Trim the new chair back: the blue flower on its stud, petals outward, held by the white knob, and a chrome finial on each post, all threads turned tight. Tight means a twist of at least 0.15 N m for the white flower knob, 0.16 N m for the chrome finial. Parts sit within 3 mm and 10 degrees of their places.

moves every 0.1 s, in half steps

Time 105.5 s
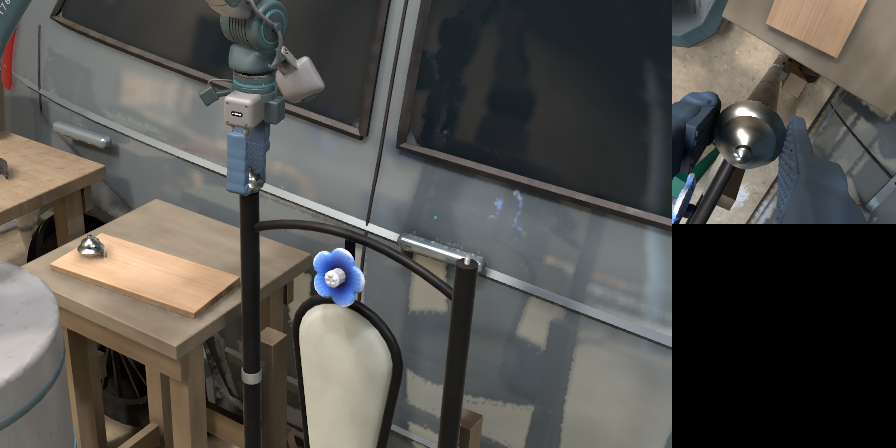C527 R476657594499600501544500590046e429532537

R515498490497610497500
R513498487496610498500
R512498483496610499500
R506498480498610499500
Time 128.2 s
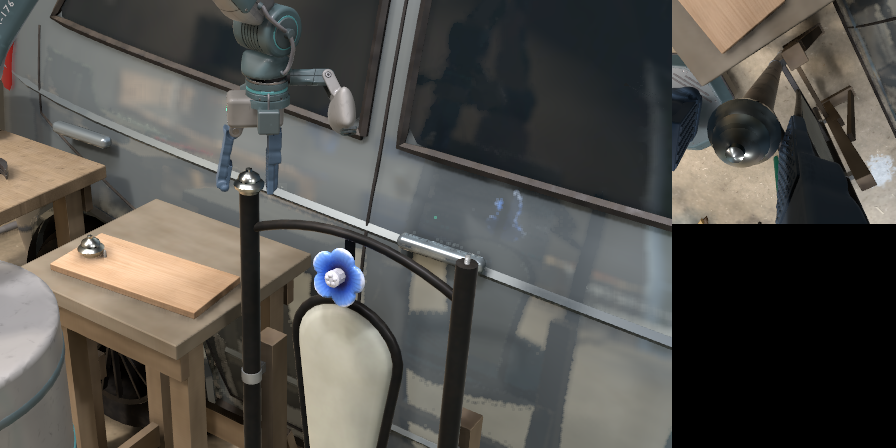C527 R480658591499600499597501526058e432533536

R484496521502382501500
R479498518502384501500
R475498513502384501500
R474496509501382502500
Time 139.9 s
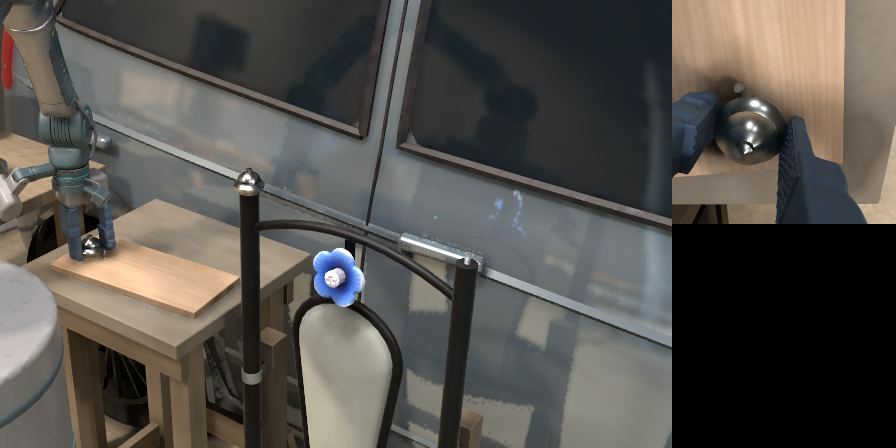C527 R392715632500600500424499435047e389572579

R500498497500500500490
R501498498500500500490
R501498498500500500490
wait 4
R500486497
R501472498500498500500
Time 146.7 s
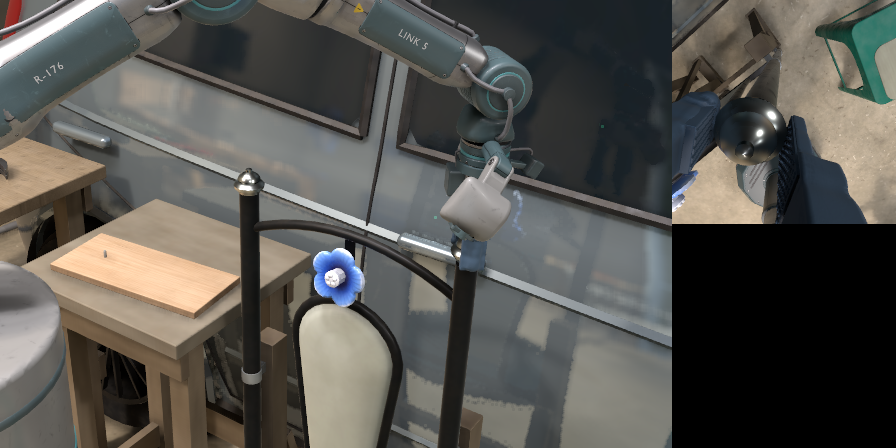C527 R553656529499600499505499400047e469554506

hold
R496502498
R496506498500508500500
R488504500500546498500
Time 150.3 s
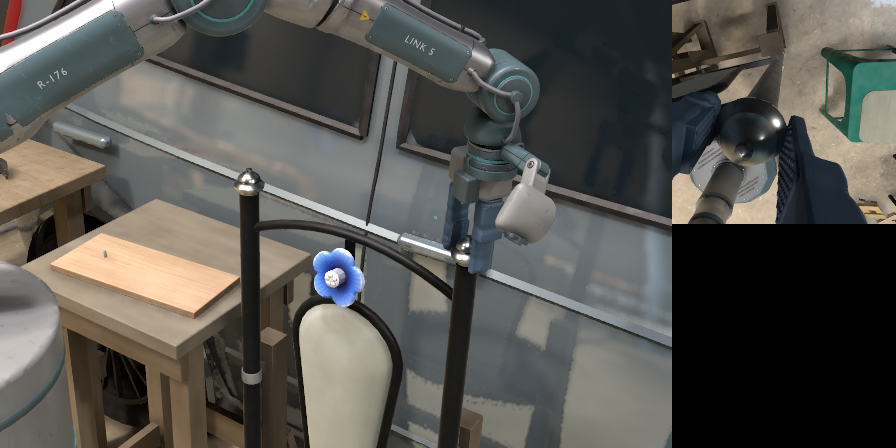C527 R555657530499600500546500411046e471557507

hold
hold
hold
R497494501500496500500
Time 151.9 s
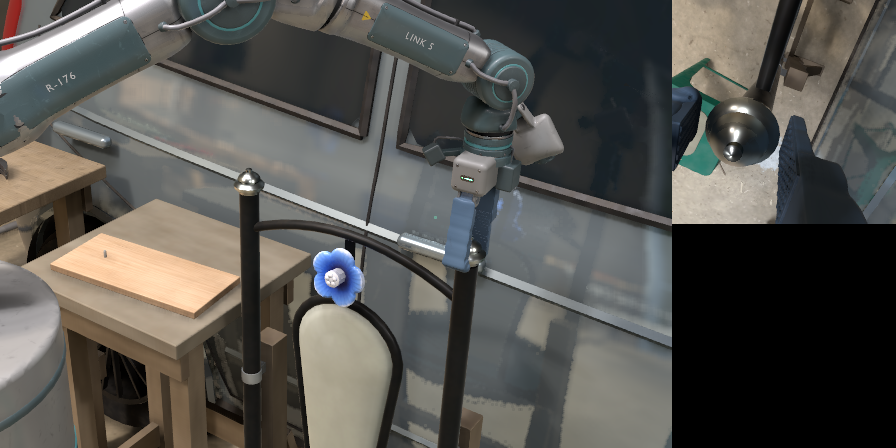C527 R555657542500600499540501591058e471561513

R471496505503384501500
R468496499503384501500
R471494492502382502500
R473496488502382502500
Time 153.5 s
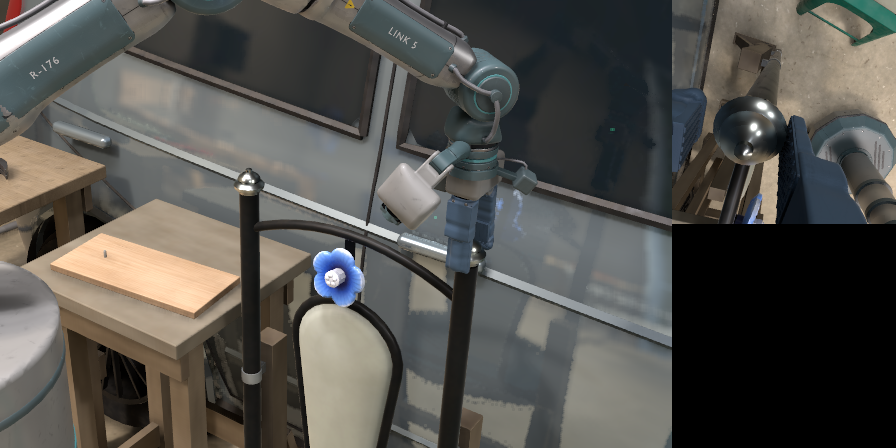C527 R549657531500600500446500416047e467551507

R498498501500500500460
R497498499500502500490
R497498499500502500490
R497498499500500500490
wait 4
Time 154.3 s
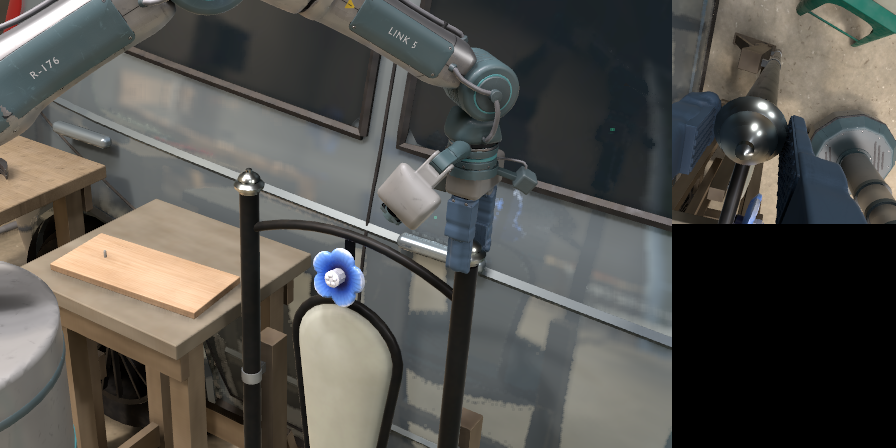C527 R549657531500600500446500416046e467551507

R492498505500548500500
R484498513499598498500
R486498517499616498500
R490498520500614500500
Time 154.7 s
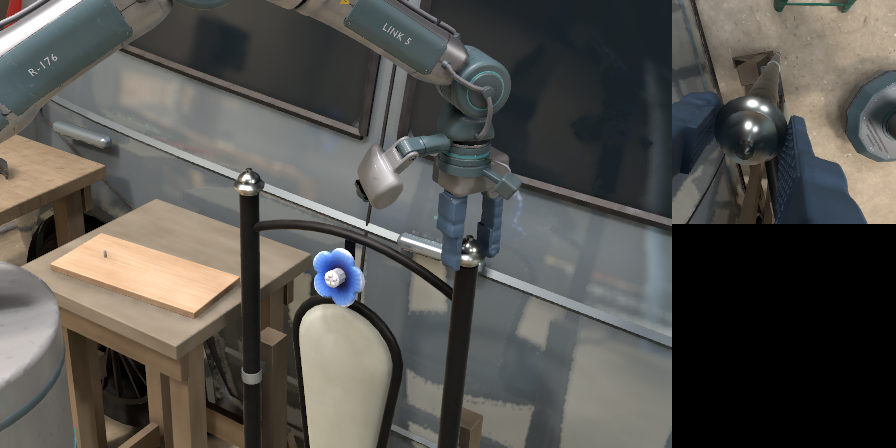C527 R548657533500600499414500449046e466550509

R493498521500614500500
R498498522500614498500
R502498520500614498500
R507498519501614498500
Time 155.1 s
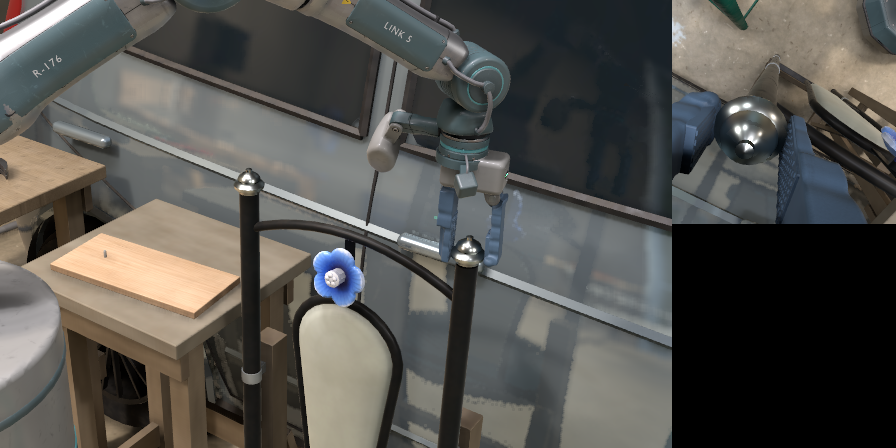C527 R548657538499600499410499543046e466552511

R510498515501614497500
R513498513499614496500
R517498508497616497500
R518498505497616496500
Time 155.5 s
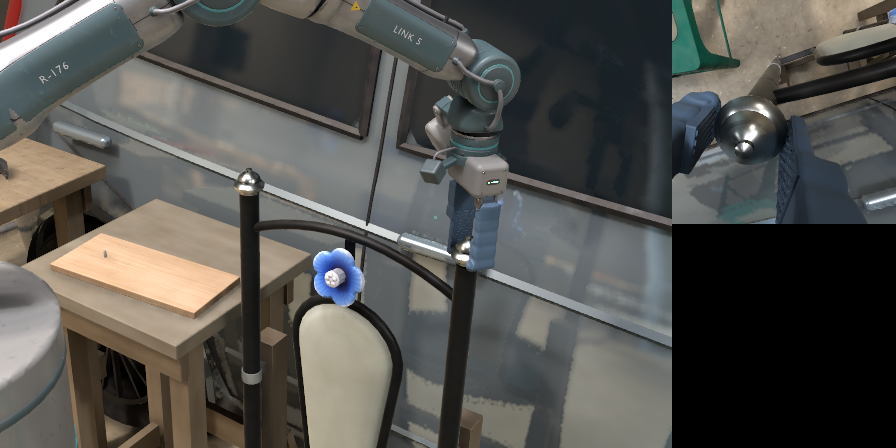C527 R552657541499600500475500597046e469556512

R517498498497616497500
R516498494498614498500
R515498491498614498500
R512498488497616499500
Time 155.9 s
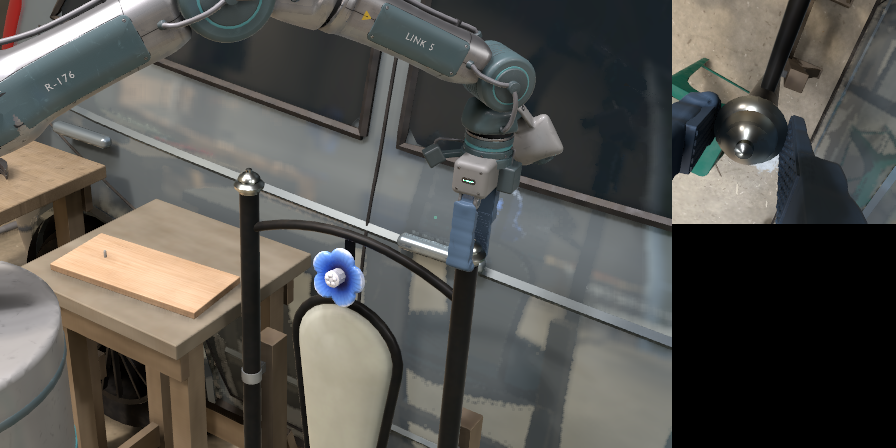C527 R556657540499600501558500582046e471560512

R508498484497616500500
R506498481496616499500
R500498479496616500500
R496498480497616501500
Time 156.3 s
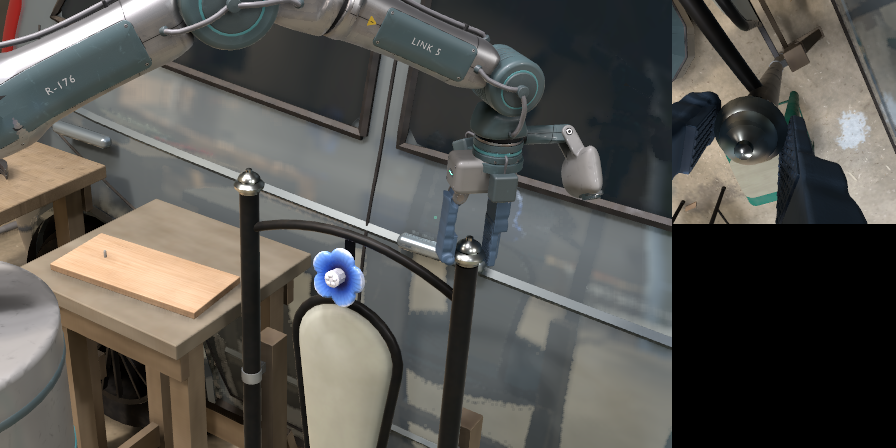C527 R559657535500600500600500508046e472561510

R491498481498614500500
R487498482498614500500
R484498485498616501500
R483498487497608499500
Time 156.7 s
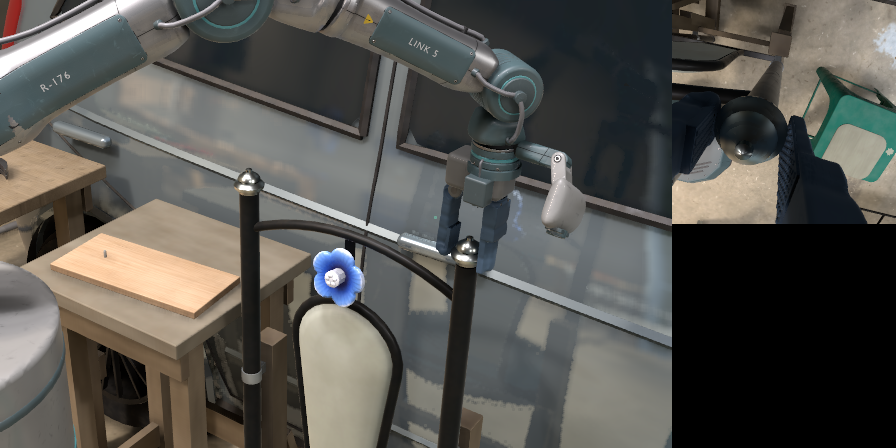C527 R557657531500600500571500429046e471558507

R487498493497568500500
hold
hold
hold
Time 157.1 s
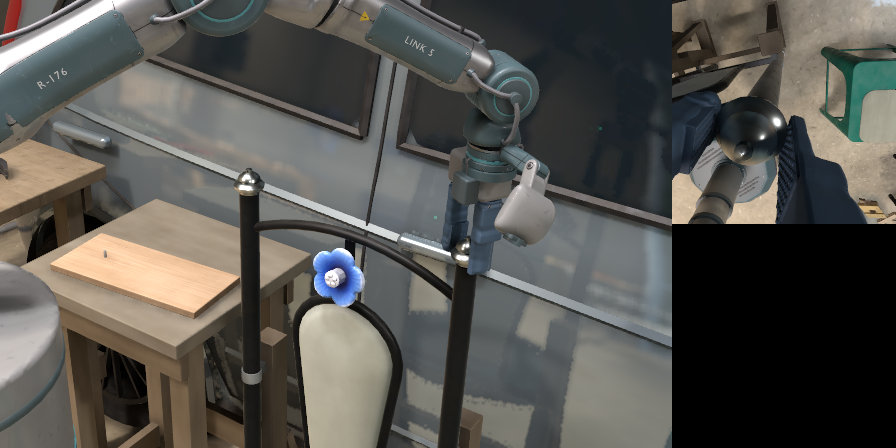C527 R555657530499600500547500411046e471557507

R499498502498500499512
hold
hold
hold
hold
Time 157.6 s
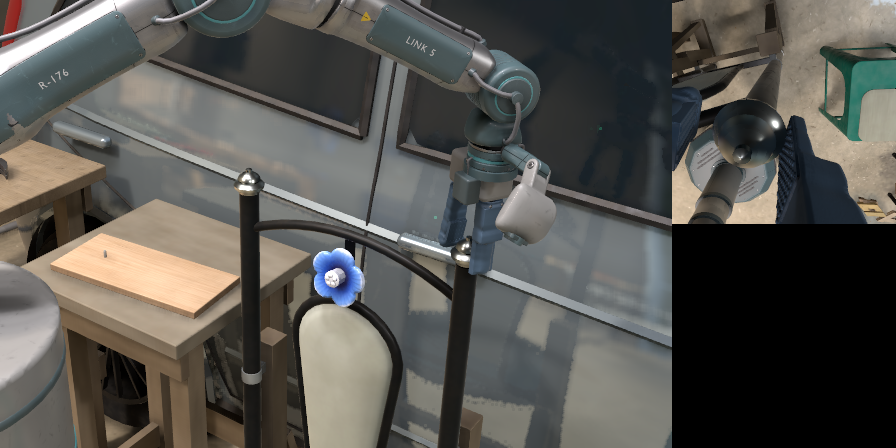C527 R556658530499600499546500411058e471557507

hold
R497496501500488500500
R504496500502466501500
R511496504503436499500
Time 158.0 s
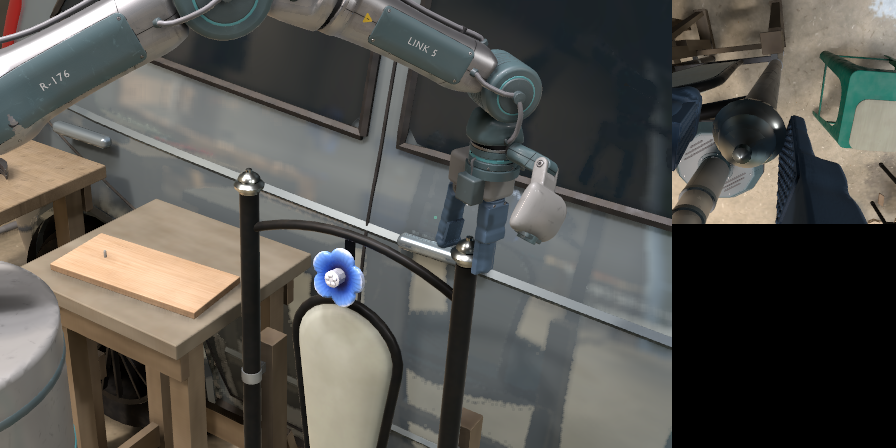C527 R557658531499600499561500421058e471558507

R515498510503406499500
R512498519501388501500
R508498524500382500500
R500496526502382499500
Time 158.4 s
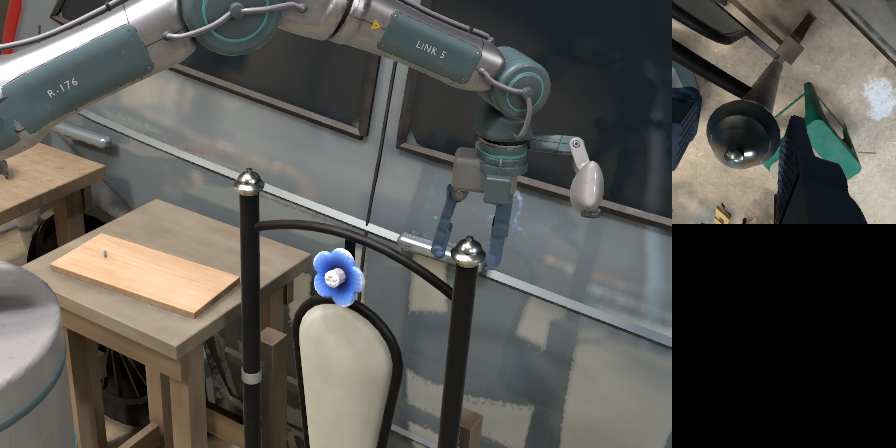C527 R560658535499600499600501493058e473563510

R492496524502382500500
R489496524502382500500
R484496521504382501500
R480498516504384502500
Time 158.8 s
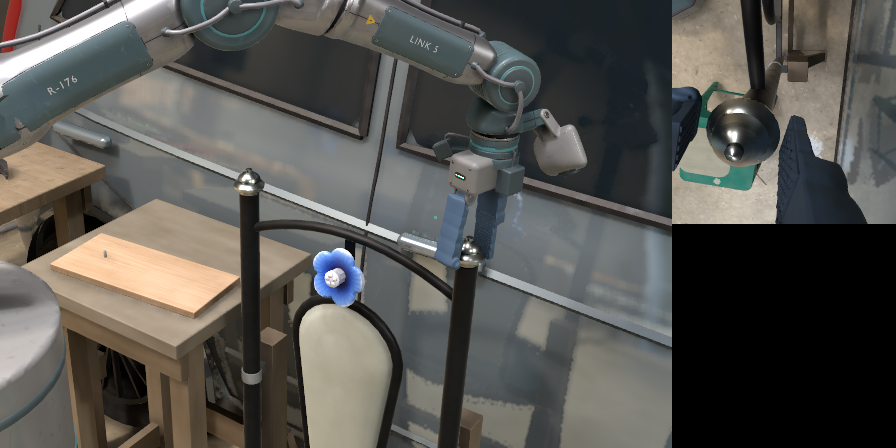C527 R557658540499600499568501573058e472562512

R475498513502384501500
R473496510503382500500
R469494503503382501500
R471496495502384502500
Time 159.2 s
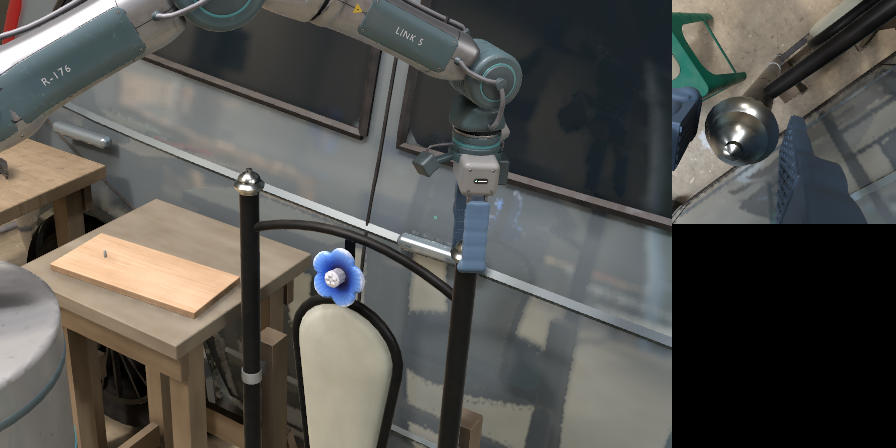C527 R552658542500600499486501599058e469557513

R472496489502384502500
R475498485502382500500
R477496479502382501500
R481496476502382501500
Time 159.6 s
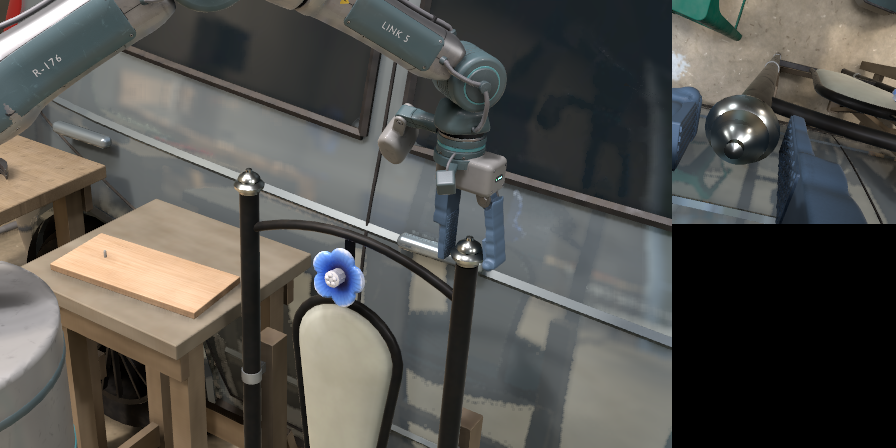C527 R547658539500600500414500551058e466552512

R487496473501382502500
R494496472501384502500
R498496472500384502500
R504496472500382500500
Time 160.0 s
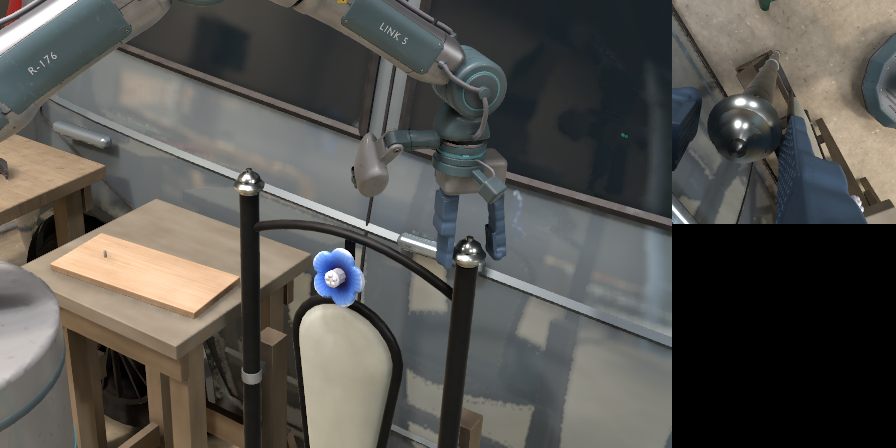C527 R546658533499600500406500465058e465549509

R510498474500382500500
R513496482500402500500
R511498493500436500500
R507498499500468500460
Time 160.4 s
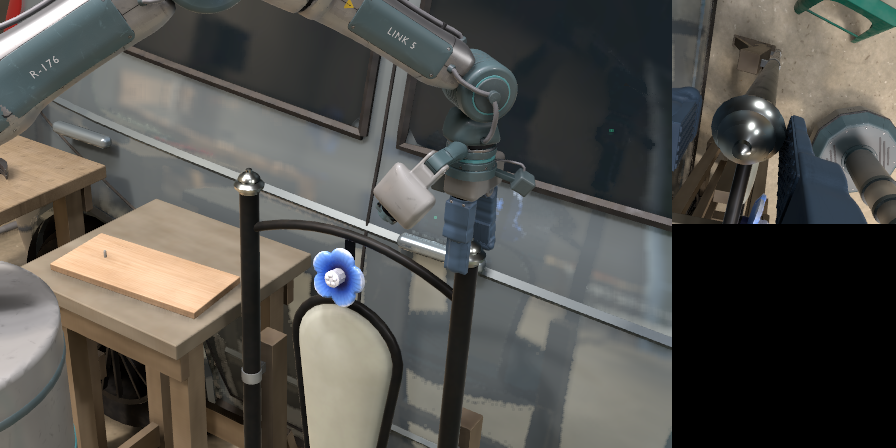C527 R549658531500600500445500417058e467551507

R503496500500490500460
R500496500500498500460
hold
R498496501500502500490
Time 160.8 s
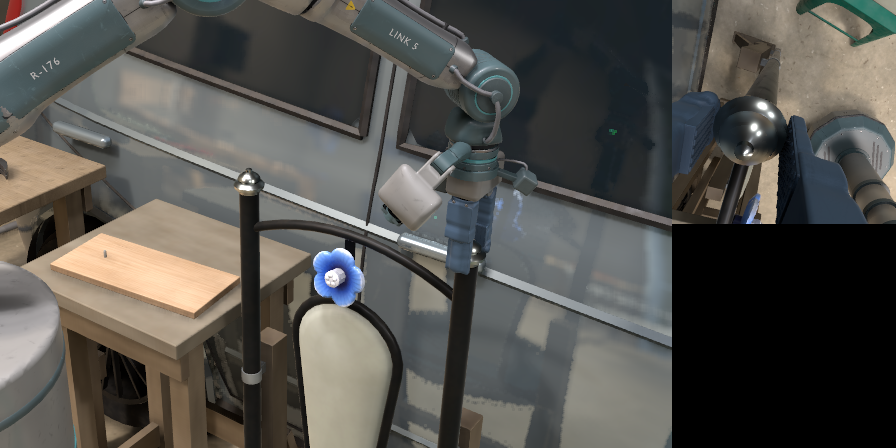C527 R549658531499600500447499415047e467552507

R497496499500502500490
R499496498499502498490
hold
R497496499500500500500
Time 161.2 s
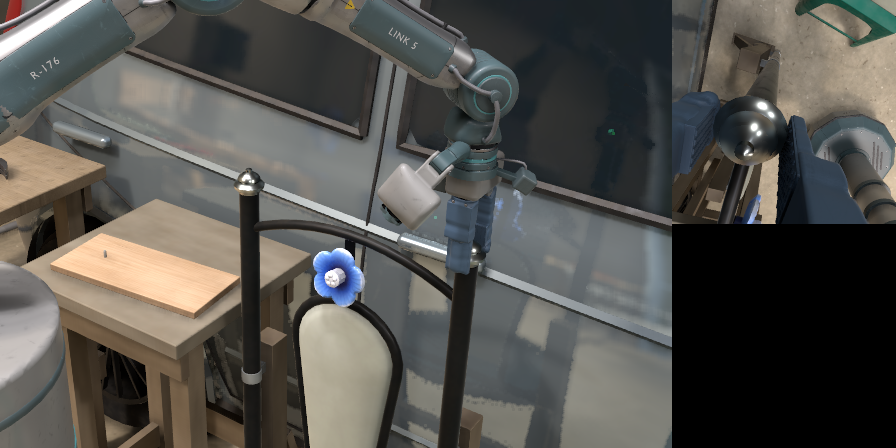C527 R549658531500600499447499415047e467551507

hold
hold
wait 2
R492496505500550500500
R485496514499598498500
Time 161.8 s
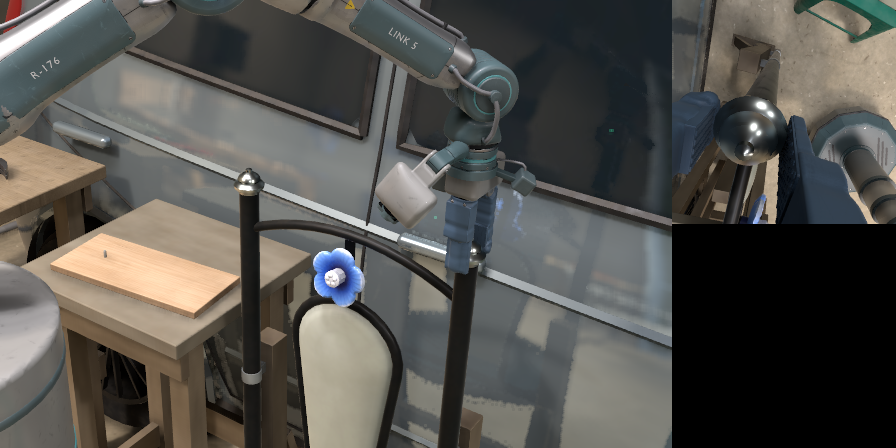C527 R549658531499600499435499424047e467551507

R486496518499614498500
R490496520501614498500
R495496522501616498500
R498496522500614498500
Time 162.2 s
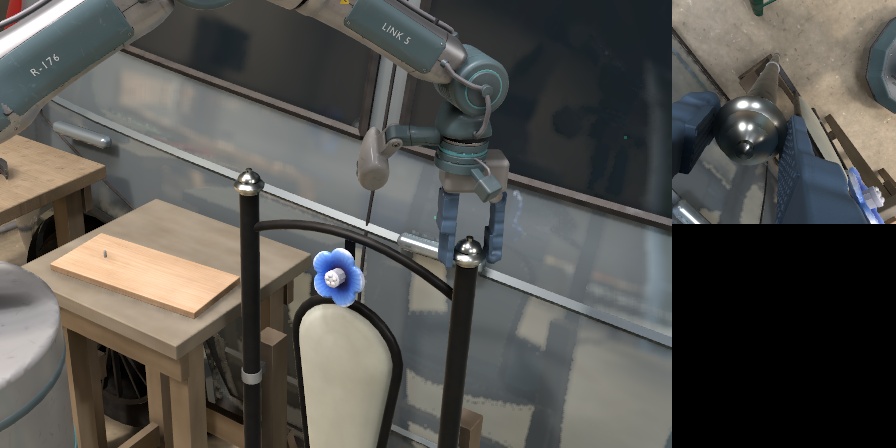C527 R547658535500600499401499490046e466551510

R502498520500614498500
R507498519501614498500
R510498515501614497500
R513496513500616497500
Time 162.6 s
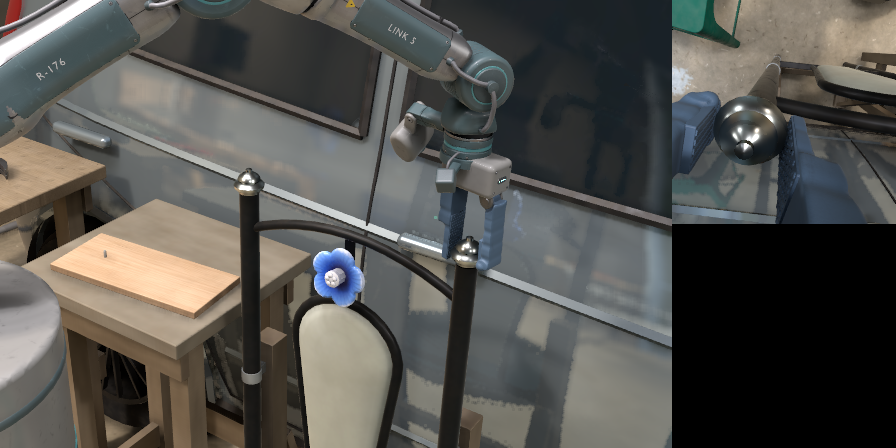C527 R549658540499600499436500577046e467554512

R516496508500616497500
R518496505497614496500
R517496498497614497500
R516496495498616498500
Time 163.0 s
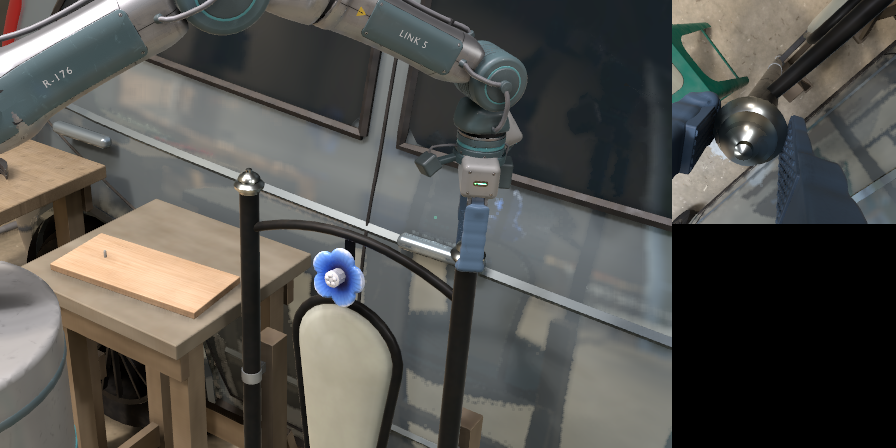C527 R554658541499600500518500598046e470558512

R515496491498616498500
R514496487497616499500
R510496483497614500500
R506496481496614499500
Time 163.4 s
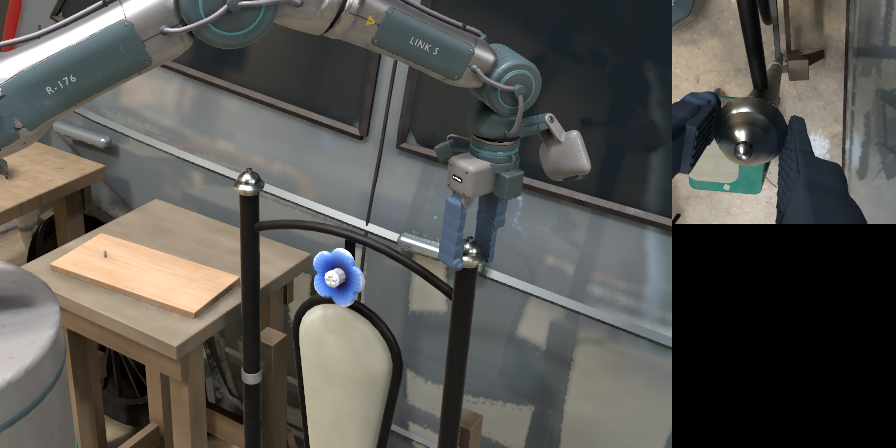C527 R558658538500600501587500550046e472561511

R500496479496616500500
R496496480498616499500
R492496479498616500500
R487496482498616500500
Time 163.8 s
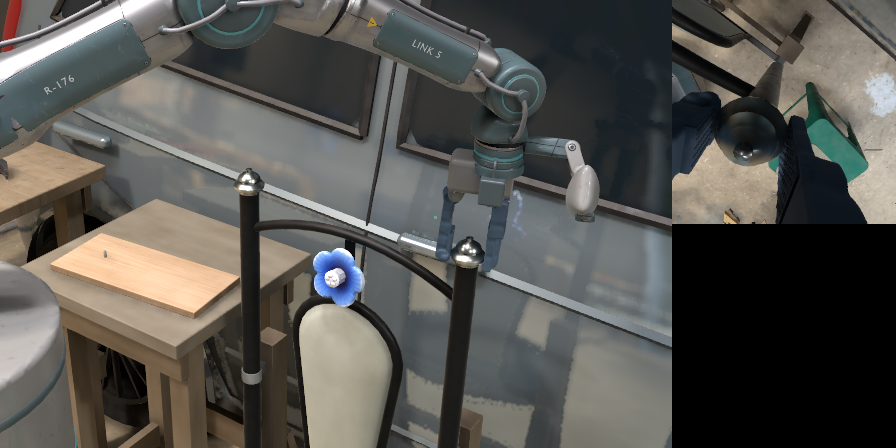C527 R558658533500600500594500465046e472560508

R484496485497616499500
R482496488497606499500
R487496493497566500500
R494496498497524501500
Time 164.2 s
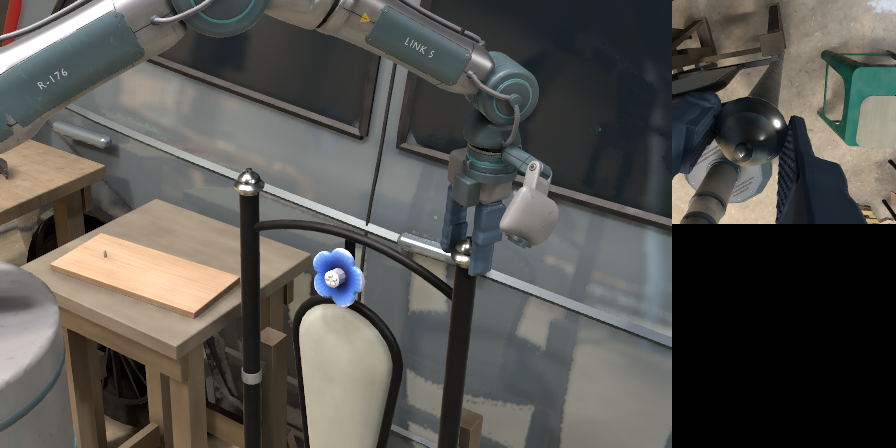C527 R555658530500600500548501412046e471557507

hold
hold
R497496501498500499512
hold
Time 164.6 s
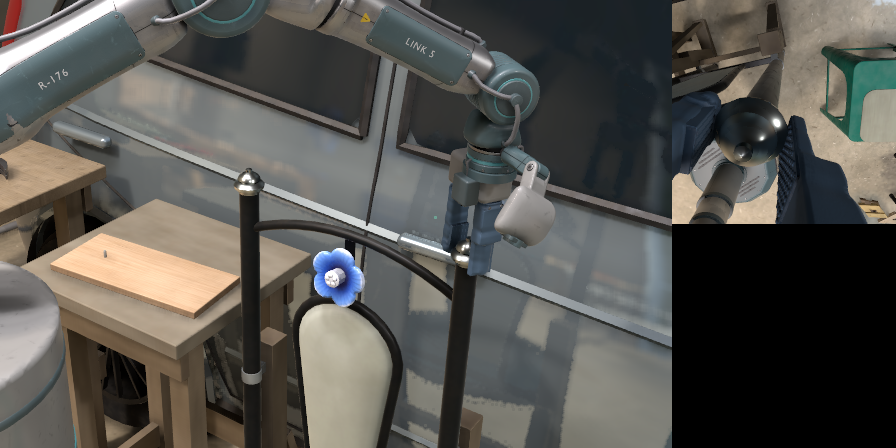C527 R555658530499600500546500411046e471557507

hold
hold
R497496501501496498500
R504496502501476498500
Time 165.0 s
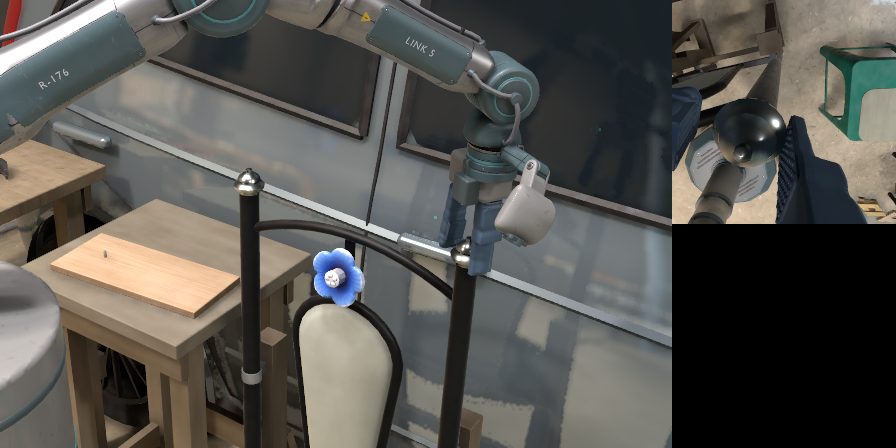C527 R556658530500600499547500412058e471557507

R508496502502452501500
R512498507502422501500
R515498514502396501500
R509498522501386499500
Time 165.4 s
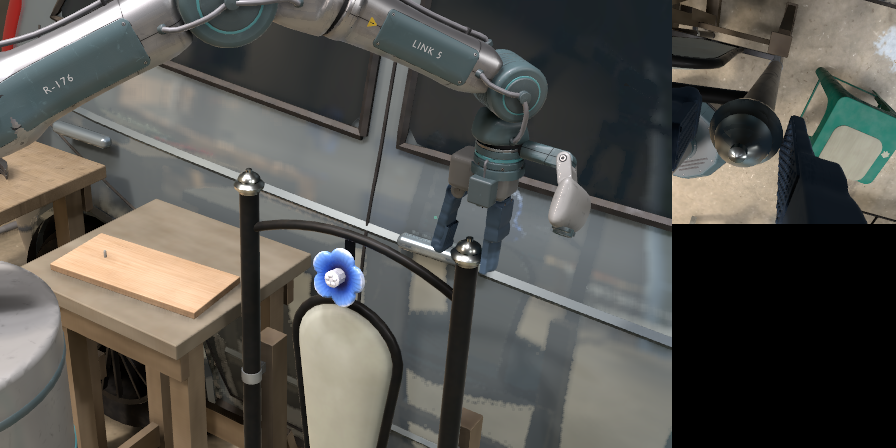C527 R558658532499600500580500440058e473561508

R504498523502384499500
R499496523502384499500
R494496525502384500500
R487496524502384500500
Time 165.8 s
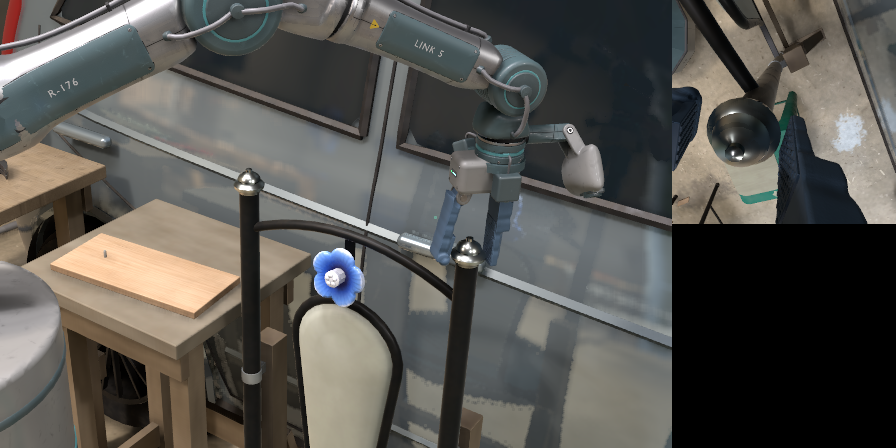C527 R559658538500600499594501535058e473563511

R482496521502386501500
R477498514502386501500
R474498511501384501500
R471496506503384501500
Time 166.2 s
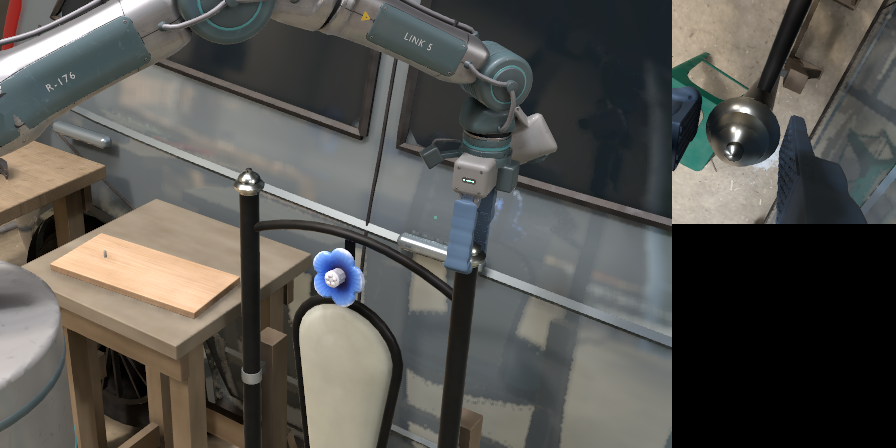C527 R555658542500600499533501594058e471560513

R470494500503386501500
R471496493502386502500
R473496489502384502500
R474496483501384503500
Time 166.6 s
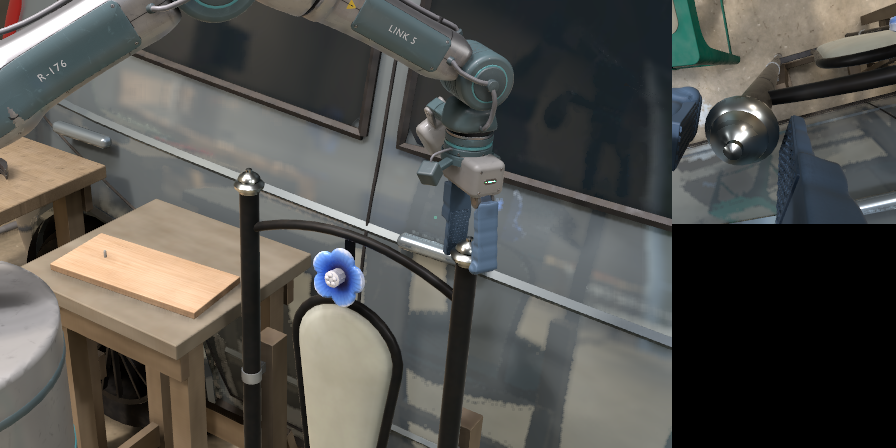C527 R550658542500600500459500591058e467554513

R478496478502384501500
R482498475501386501500
R489496473501386502500
R495496472501384502500
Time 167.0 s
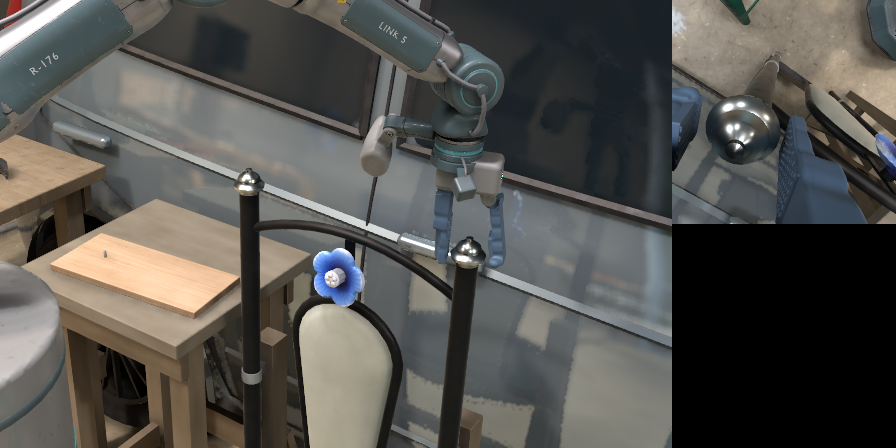C527 R546658537500600500401500516058e465550510

R500496474500390502500
R505496482500420500500
R506498491500454500460
R503498497500480500460
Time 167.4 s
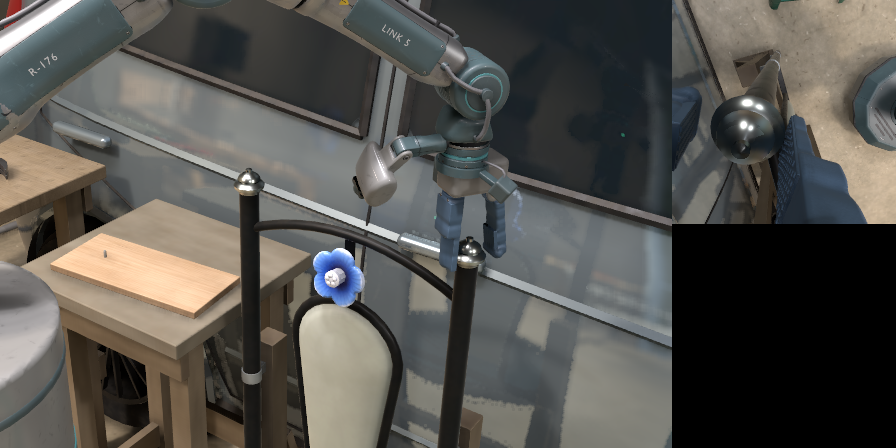C527 R547658533500600500410500456057e466550508

R500496500500494500460
R498496499500500500490
R498496499500502500490
R498496499500500500490
hold
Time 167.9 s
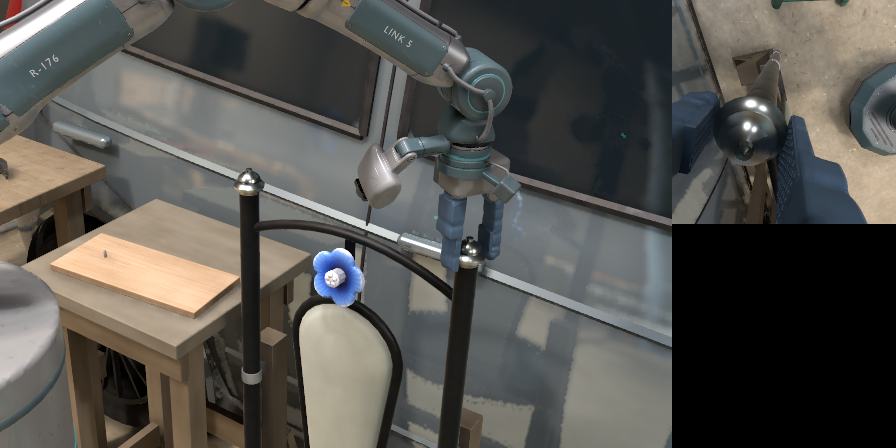C527 R548658533499600500412499453047e466551508

hold
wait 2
R494496508498548499500
R494496517498596499500
R495496520501612498500
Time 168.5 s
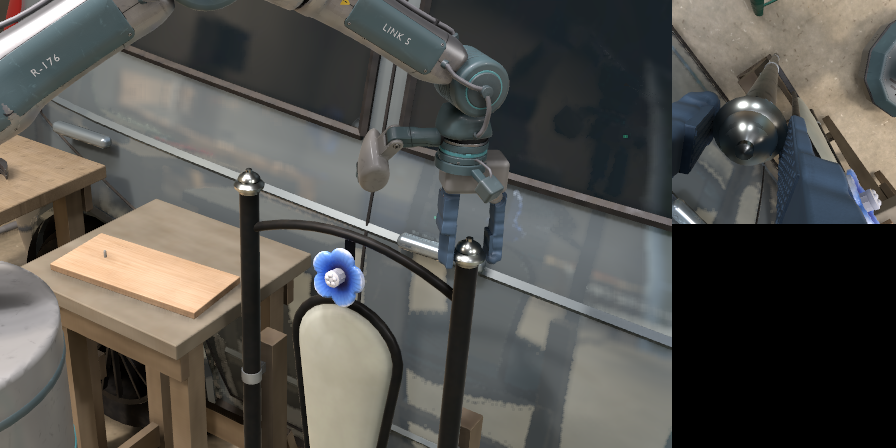C527 R547658535499600498401499487047e466551510

R500496520500612498500
R504496520500612498500
R508496518501612496500
R511496515500612496500
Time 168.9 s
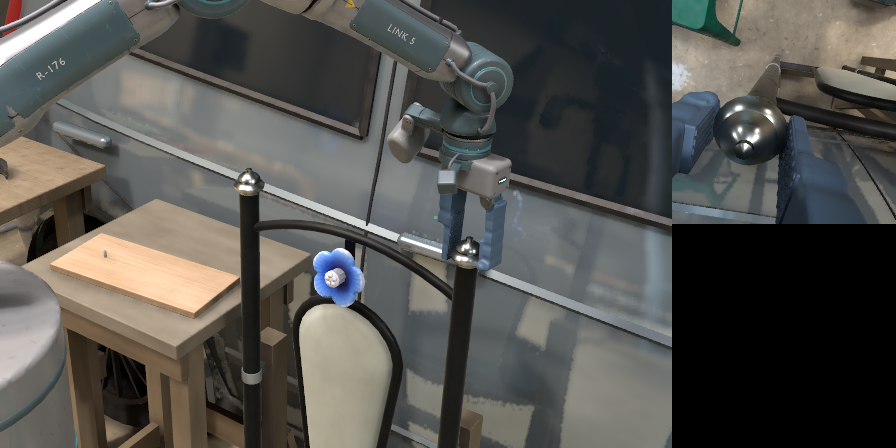C527 R549658540499600499433500574047e467553512

R515496511500612497500
R517496507500614497500
R516496503499614497500
R517496497496614497500
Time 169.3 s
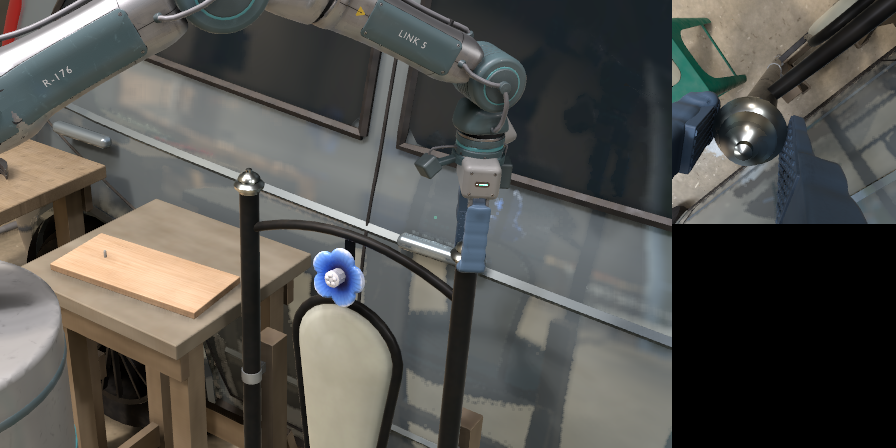C527 R553658541499600500501500600046e469558512

R516496494496612498500
R516496490498612499500
R514496487499614498500
R510496483499614498500
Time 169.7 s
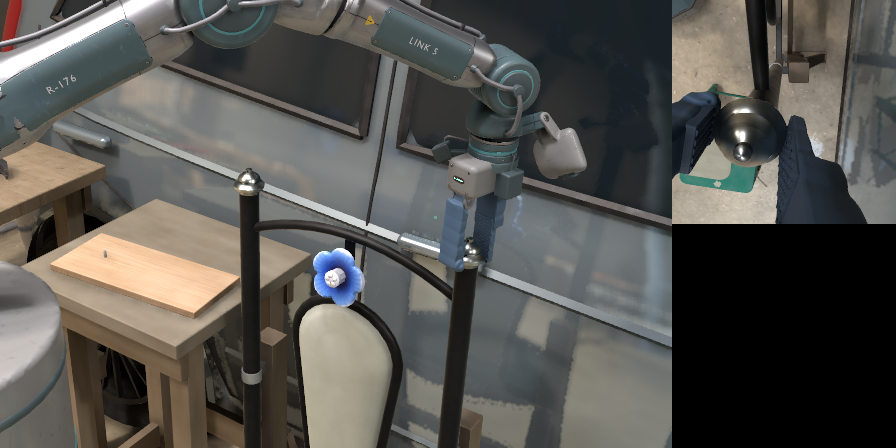C527 R558658538499600500583500556046e472561511

R506496481496614499500
R501496480496612498500
R496496478498612499500
R491496479498614500500
